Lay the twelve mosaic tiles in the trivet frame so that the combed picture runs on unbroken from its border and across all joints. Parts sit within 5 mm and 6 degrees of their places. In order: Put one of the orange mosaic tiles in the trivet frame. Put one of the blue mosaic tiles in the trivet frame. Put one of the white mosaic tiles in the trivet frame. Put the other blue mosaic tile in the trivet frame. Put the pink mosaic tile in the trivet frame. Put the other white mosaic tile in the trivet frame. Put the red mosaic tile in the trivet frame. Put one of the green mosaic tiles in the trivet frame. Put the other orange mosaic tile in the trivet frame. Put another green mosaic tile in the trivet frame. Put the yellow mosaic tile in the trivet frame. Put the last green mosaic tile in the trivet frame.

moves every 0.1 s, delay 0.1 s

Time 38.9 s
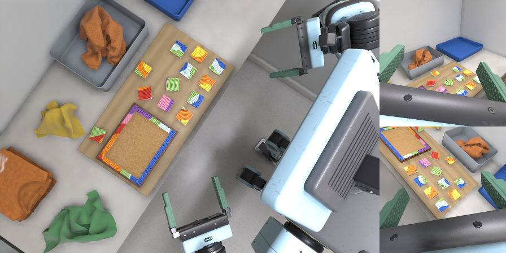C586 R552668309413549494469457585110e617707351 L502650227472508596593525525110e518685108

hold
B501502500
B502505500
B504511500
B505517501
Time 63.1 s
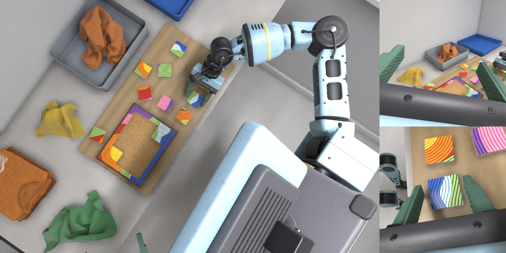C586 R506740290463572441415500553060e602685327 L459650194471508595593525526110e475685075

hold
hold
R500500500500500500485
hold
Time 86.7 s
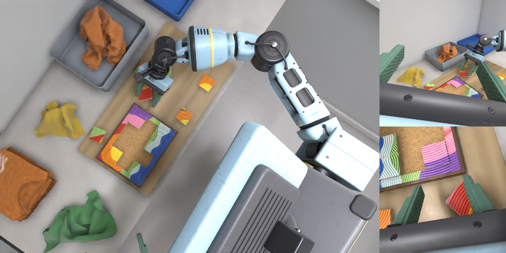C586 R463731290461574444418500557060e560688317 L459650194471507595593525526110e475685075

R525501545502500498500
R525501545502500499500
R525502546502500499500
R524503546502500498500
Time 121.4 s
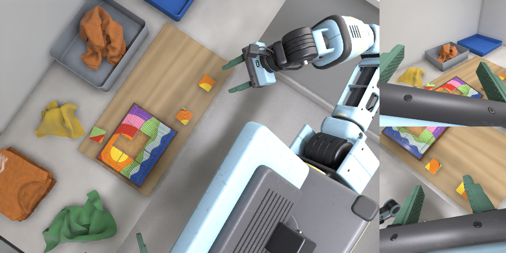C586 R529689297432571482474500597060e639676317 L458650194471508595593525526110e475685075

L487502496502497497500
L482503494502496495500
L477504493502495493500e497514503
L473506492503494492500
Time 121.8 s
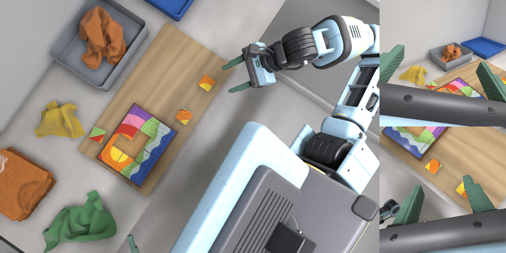C586 R529689297432571482474500597060e639676317 L452651192467507594593519532110e475687075

L469508491503493491500e497518504
L466513490503492489500e497519506
L464516491504491487500e496523507
L462520493504491486500e494523511
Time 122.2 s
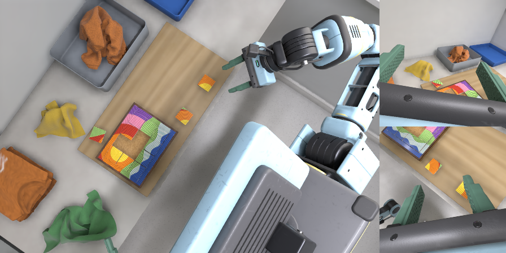C586 R529689297432571482474500597060e639676317 L439655189458509590591503542110e474695077

L460524495504491485500e493524513
L461529498503491484500e492524515
L462534503502492483500e490525519
L465538508502493483500e489524523
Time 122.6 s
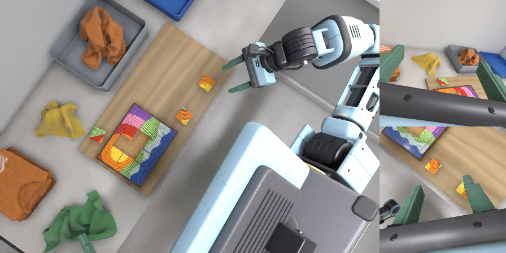C586 R529689297432571482474500597060e639676317 L422667187449515585583481553110e471705083

L467542514501493482500e487523527
L472543521500494482500e485519531
L477544528498495483500e484517534
L482545533496495483500
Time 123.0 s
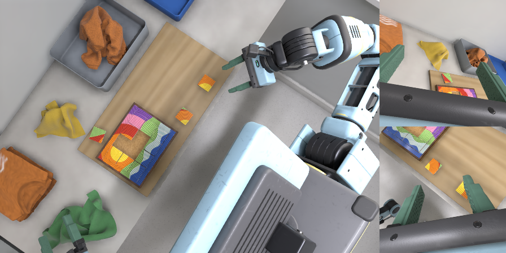C586 R529689297432571482474500597060e639676317 L409684195448529580570460560110e466715095

L487545539495496484500
L492542543494497486500e484508541
L497540546492497488500e484504542
L502536546491497490500e485500542
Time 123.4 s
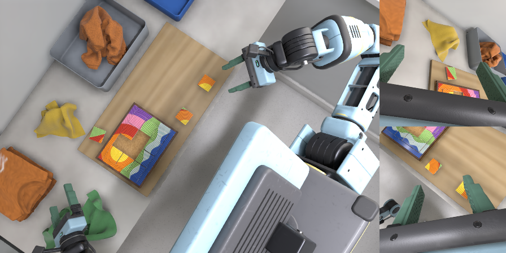C586 R529689297432571482474500597060e639676317 L404703212452547574556451567110e459720112

L506532546490498492500e486496544
L508527545489498494500e487492543
L510523542488497497500e489490542
L511519539488497499500e491488541
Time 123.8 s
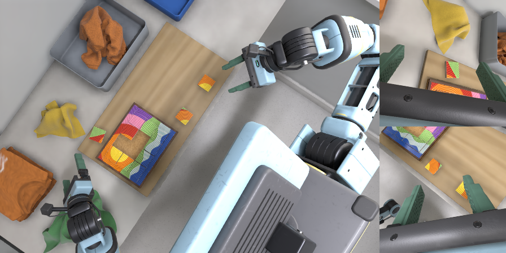C586 R529689297432571482474500597060e639676317 L407717232455563564549457576110e453719130

L510514536488497501500e493486539
L509510531488496503500e494484537
L508507527489496505500e496483534
L507503523490496506500e497483530
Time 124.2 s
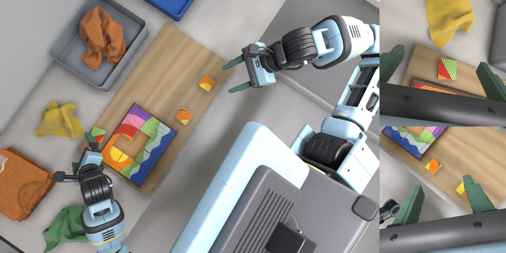C586 R529689297432571482474500597060e639676317 L411723247450572549545473585110e450713147

L505500520491496506500e499483528
L504498516492496507500e500484525
L503496513493496507500e500484521
L502496511494496507500e501487519
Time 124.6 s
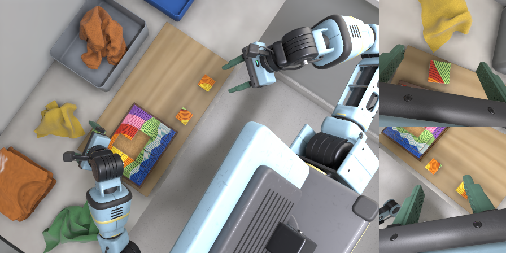C586 R529689297432571482474500597060e639676317 L413723255440571537542489590110e450706159

L501495509495497507500e501488515
L501495506497498505500e501490511
L501495505498498504500e501493509
L500497503498498503500
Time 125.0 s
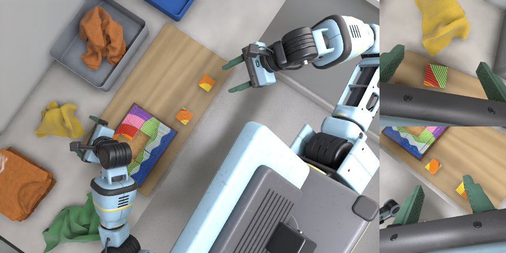C586 R529689297432571482474500597060e639676317 L414721258433568530539498592110e450700166

hold
hold
hold
L500511500500501500460
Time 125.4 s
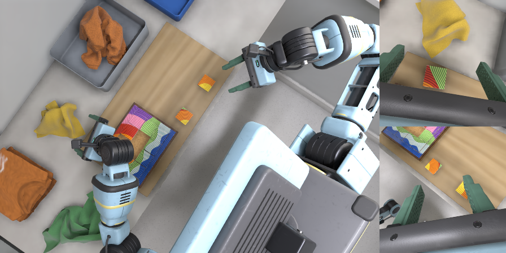C586 R529689297432571482474500597060e639676317 L414720259431567528537500593110e451699168

L500523500500500500460e500505496
L499532500500500500460e500505496
L499532500500500500470e501507496
L500522500
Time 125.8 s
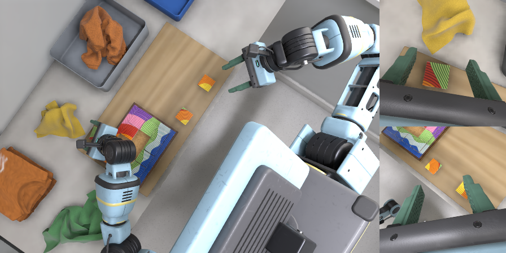C586 R529689297432571482474500597060e639676317 L414730259431567528538500593069e451701167

hold
hold
hold
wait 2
L501507499
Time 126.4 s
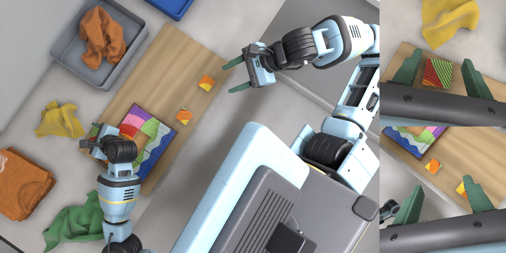C586 R529689297432571482474500597060e639676317 L414734259431567528538500593060e451703167

L503513499500499500500
L504517499e500502499
L503516500e499497499
L501514500e500500499
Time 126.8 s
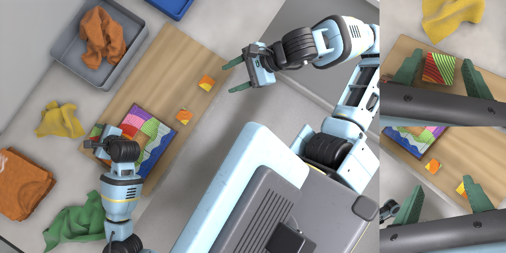C586 R529689297432571482474500597060e639676317 L415739258431567527537500593060e451704166

L500511499e501503500
L500507500e501504500
L500502500
hold
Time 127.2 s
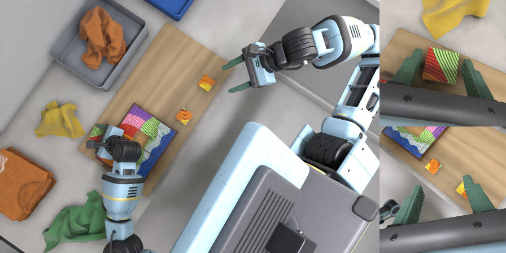C586 R529689297432571482474500597060e639676317 L415743258431567527537500593060e451705166

hold
L500500500500499500486
hold
hold
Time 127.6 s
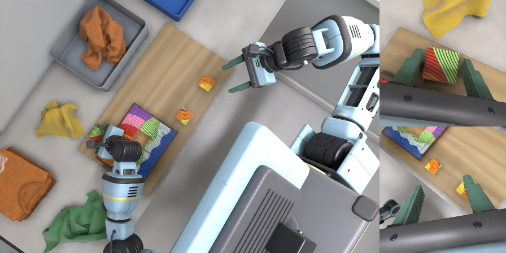C586 R529689297432571482474500597060e639676317 L415743258431567527536500593052e452705166

hold
L500499500500501500500
L500493500500503500496
L500486500500505500500
L502484500500510500500
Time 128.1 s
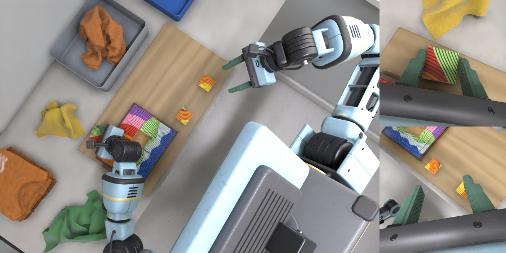C586 R529689297432571482474500597060e639676317 L415742258431567528538500593049e451704166

L505486500500515500500
L508489500500518500500
L512491500500519500500e493492477
L515493500500519500500e494492477
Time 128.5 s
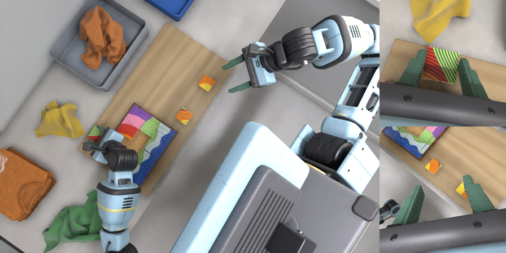C586 R529689297432571482474500597060e639676317 L417736258438567541555500583049e448702159

L517493499500520500500
L518494499500520499500
L517496499500519499500
L517497500500519500500
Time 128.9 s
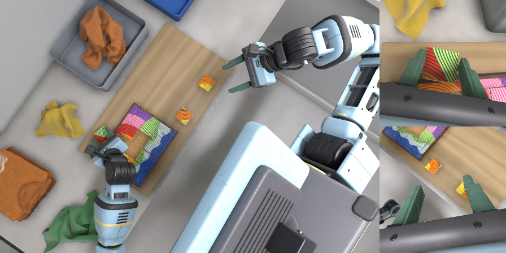C586 R529689297432571482474500597060e639676317 L424733258452567557577500564049e446699150

L518498499500520500500
L518498499500520500500
L517498499500519500500
L518499499500519500500e499493489
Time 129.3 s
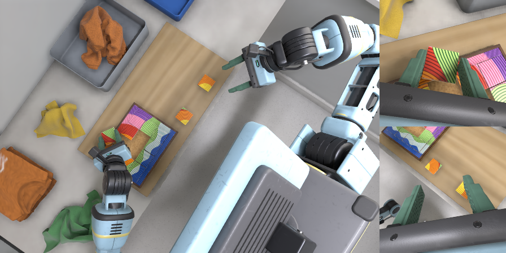C586 R529689297432571482474500597060e639676317 L432732257470567568592500539049e445698143

L518499499500520499500e499493491
L518499498500520499500e499493493
L518500498500520500500
L517500498500519500500
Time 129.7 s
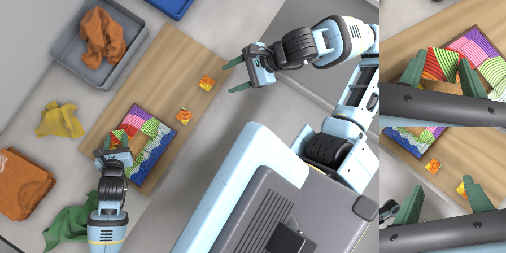C586 R529689297432571482474500597060e639676317 L440732257492567574599500511049e445695139

L518501499500519500500
L518501499500520500500
L519502498500520500500
L518502498500520500500
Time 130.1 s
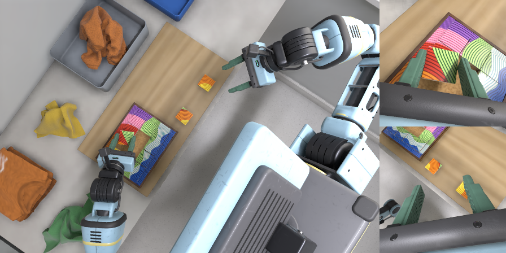C586 R529689297432571482474500597060e639676317 L447732256513567573598500483049e445695139

L518503498500520500500
L516504498500519500500
L514505499500517500500
L510506499500514500500
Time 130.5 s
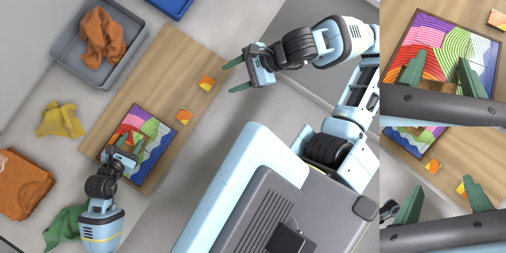C586 R529689297432571482474500597060e639676317 L455733255533567567590500455049e446699142

L507507499500510500500
L503505499
L501502500
hold
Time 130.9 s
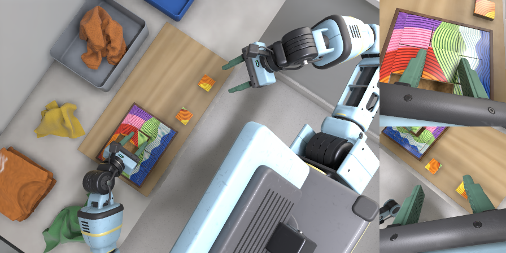C586 R529689297432571482474500597060e639676317 L458735254543566561582500443049e446701145

hold
L501505501
L502510501499499501500
L502511501
L501508501500499500500
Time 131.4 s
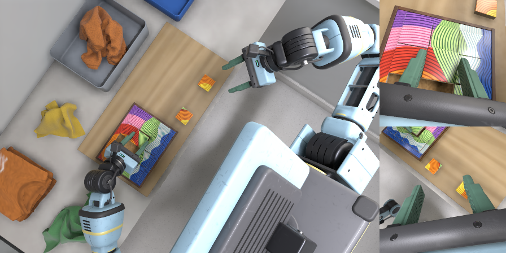C586 R529689297432571482474500597060e639676317 L458738255542567561582500443049e447702145

L500505501
L500502501
hold
hold
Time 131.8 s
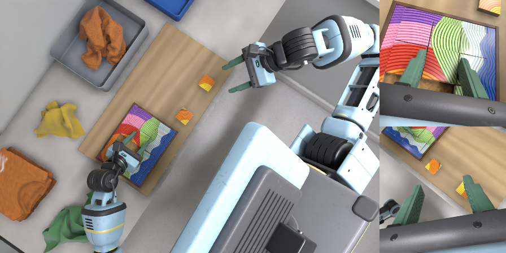C586 R529689297432571482474500597060e639676317 L459740255542567561583500444049e447703145

L501501501500500500511
hold
L500501500
hold
hold
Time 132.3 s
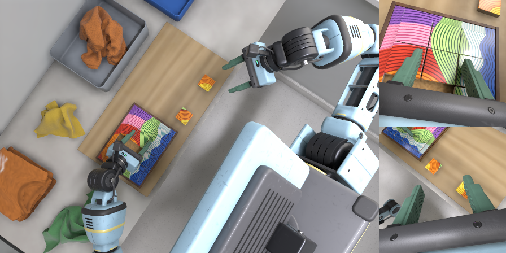C586 R529689297432571482474500597060e639676317 L459740255542567561583500444060e447703145

hold
L500494500
L501487501
L505484505
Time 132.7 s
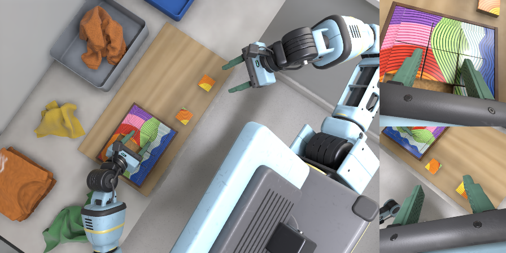C586 R529689297432571482474500597060e639676317 L459738255542567561583500444060e447703145

L511488510
L519491517500501500500
L527492524e500492521
L534494530501501500500
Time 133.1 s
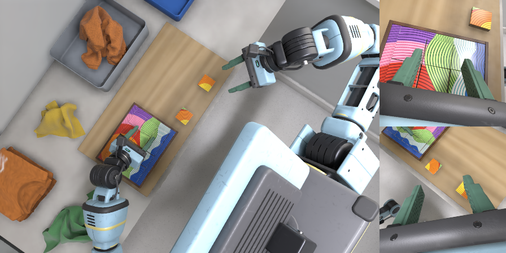C586 R529689297432571482474500597060e639676317 L465733260542567561582500443060e446700149

L538495533
L539497535
L539498535500501500500
L538500535
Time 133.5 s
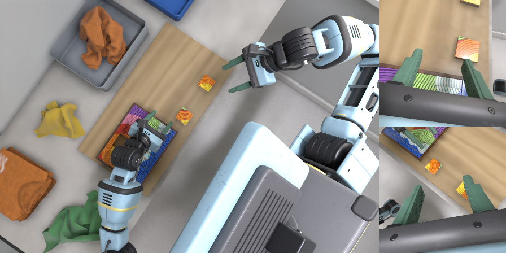C586 R529689297432571482474500597060e639676317 L481732274543567561582500442060e448698162

L539502535
L539502534501501500500
L539502534
L539504535
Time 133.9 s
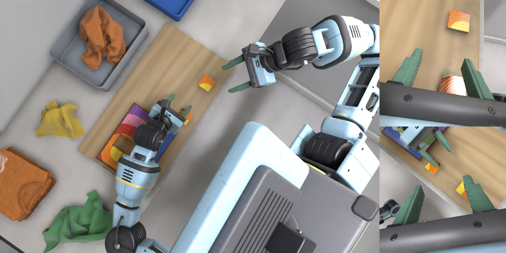C586 R529689297432571482474500597060e639676317 L498732289544566560581500441060e455698179

L538504535e525497537
L535506531e525498533
L530507526501501500500e524500529
R500500500 L522509519e519504520
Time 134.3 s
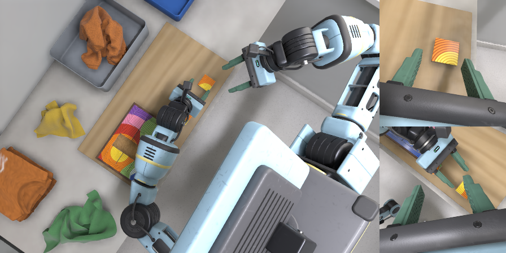C586 R529689297432571482474500597060e639676317 L514735303545566560580500441060e466697194

L513508513
L506505506
hold
hold
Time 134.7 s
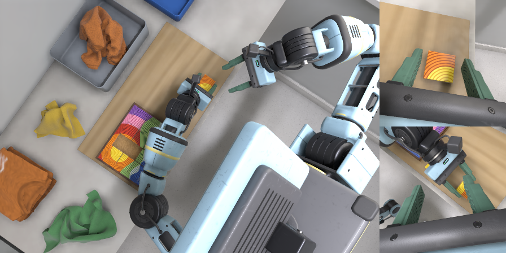C586 R529689297432571482474500597060e639676317 L519737307545566560580500440060e472699201

L501508501500499500500
L503515503
L503515502
L500509501
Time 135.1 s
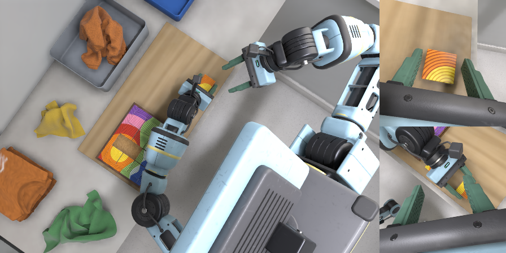C586 R529689297432571482474500597060e639676317 L520741308545566561580500441060e473701201

L499505500
hold
hold
hold
L500500500500500500485
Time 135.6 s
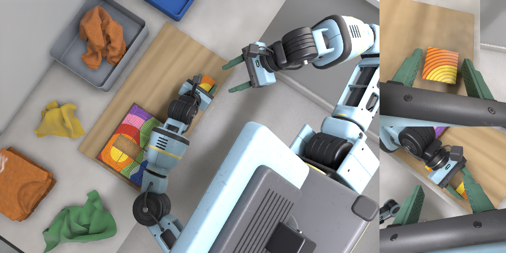C586 R529689297432571482474500597060e639676317 L520743308545566561581500441060e474702201

hold
hold
hold
L500496500
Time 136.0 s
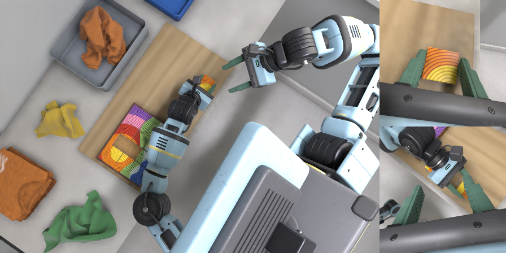C586 R529689297432571482474500597060e639676317 L520743308545566561581500441049e474702201

L500489500500500500496
L497485497
L492485493500499500500
L483487488
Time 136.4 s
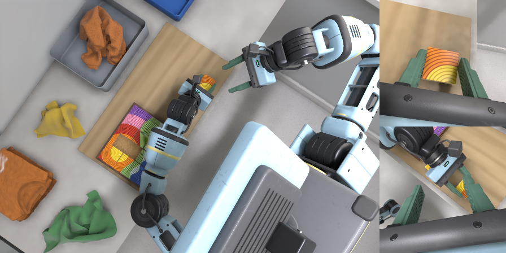C586 R529689297432571482474500597060e639676317 L519739307544566561581500441049e472700201

L474489481
L465492475
L459493470
L456495467
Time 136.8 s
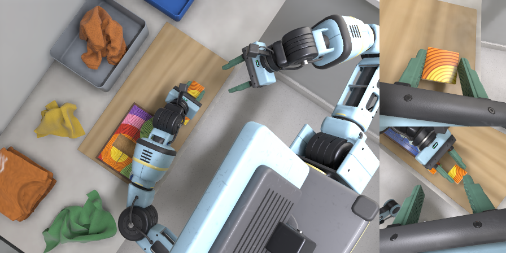C586 R529689297432571482474500597060e639676317 L507734299544566561581500442049e464698192

L455496466
L455497467
L455498467
L455500467
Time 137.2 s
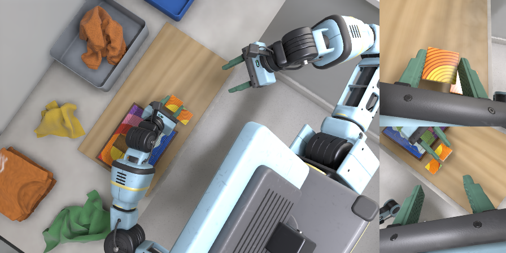C586 R529689297432571482474500597060e639676317 L487732285544566561581500442049e454699176

L456500467
L456500467
L456501467e492499469
L455503467499499500500
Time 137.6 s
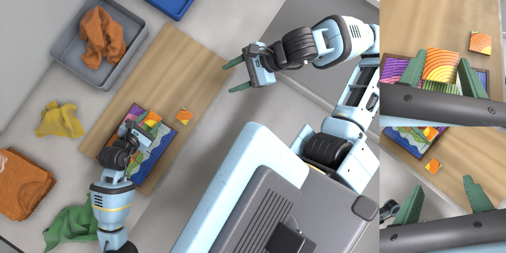C586 R529689297432571482474500597060e639676317 L468733271544566561581500441049e449701162

L455503467
L458504469
L462505472
L470506478
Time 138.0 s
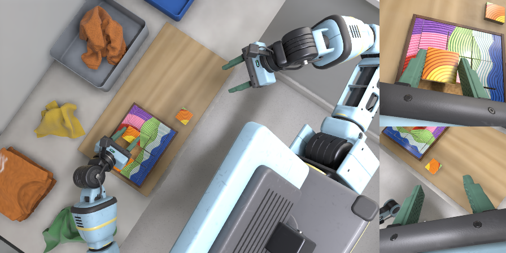C586 R529689297432571482474500597060e639676317 L449734257543566561582500442049e447701150

L479507485
L488506492
hold
L499501499
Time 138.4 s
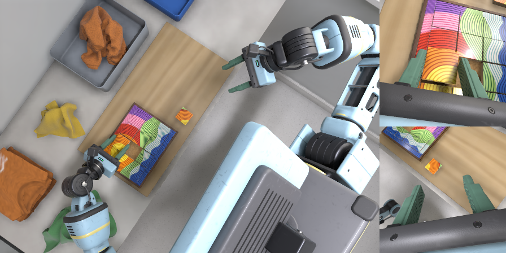C586 R529689297432571482474500597060e639676317 L441737252543566561582500442049e447702147

hold
L500500500
L500502500
L501505500500499500500
L501508500500498499500
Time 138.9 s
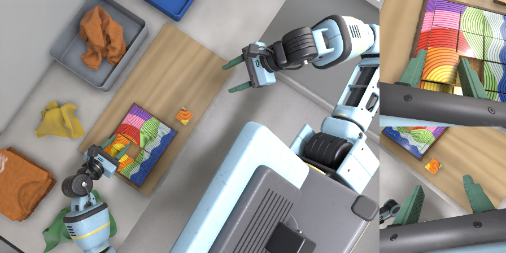C586 R529689297432571482474500597060e639676317 L441737251543566561582500442049e447702147

L500509499
L499507500
L499504501
L499502501
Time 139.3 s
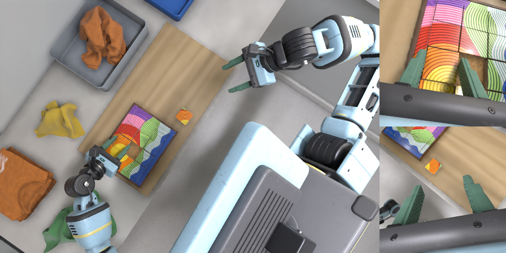C586 R529689297432571482474500597060e639676317 L441741251543566562583499444049e447704146

hold
hold
hold
L500500500500500500511
hold
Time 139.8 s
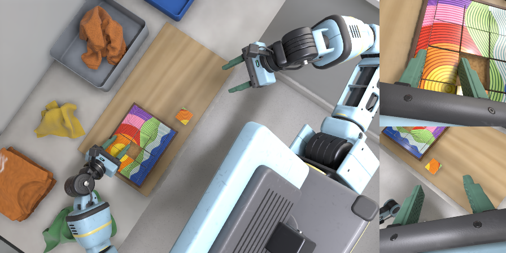C586 R529689297432571482474500597060e639676317 L441741252543566562583499444049e447704146

hold
hold
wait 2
L500493500500498501500
L501487501500495501500
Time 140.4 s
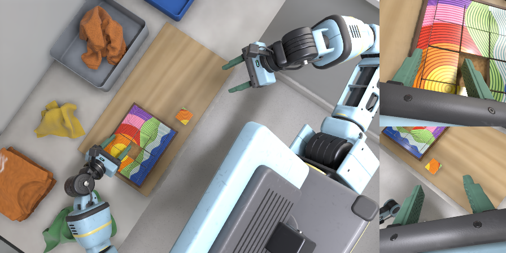C586 R529689297432571482474500597060e639676317 L441741252543566562583499444060e447704146

L503485502500490500500
L506488504500485500500
L513490507500482500500e497487485
L519492509499481500500
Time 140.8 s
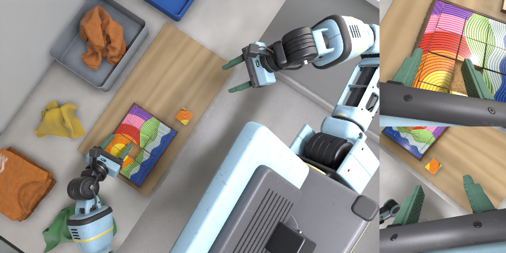C586 R529689297432571482474500597060e639676317 L442736253533566567590500456060e446701142

L523494511499481500500
L527495513500481500500
L528496513500481500500
L529497513499481500500
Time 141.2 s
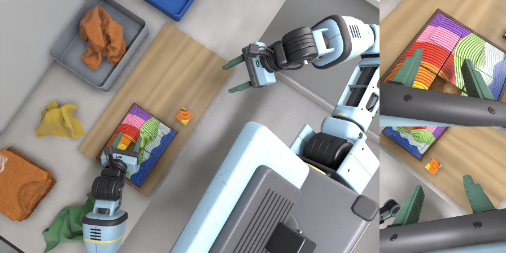C586 R529689297432571482474500597060e639676317 L452733257513567573598500482060e445695140

L528499513499481500500
L528499514500480500500
L527500514500480500500
L527500513500480500500
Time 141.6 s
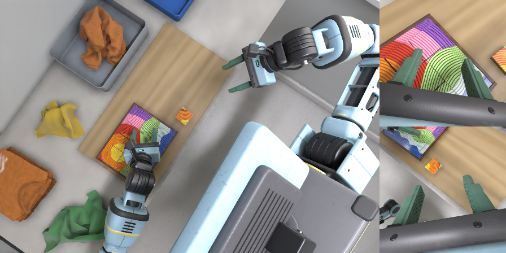C586 R529689297432571482474500597060e639676317 L464732262492568573599500510060e445696149

L527501513500480499500
L528502513500481499500
L529502513499481500500
L528503512499480500500
